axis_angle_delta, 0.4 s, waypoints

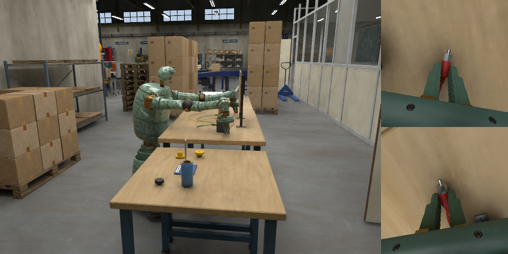R 731 -351 885, 13 -1 -99, -99 10 -13, 13. L 737 464 888, 20 37 -91, 93 -36 6, 13. Base. Camera 926 -2348 1406, -22 95 -23, 97 22 -1

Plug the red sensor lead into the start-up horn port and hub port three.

right position: -0.9 -0.1 16.2; rotation: 0.26 -0.97 0.06 16.5; gripper: 0.0
left position: -4.2 -0.7 13.6; rotation: 0.19 0.27 -0.95 3.7; gripper: 0.0
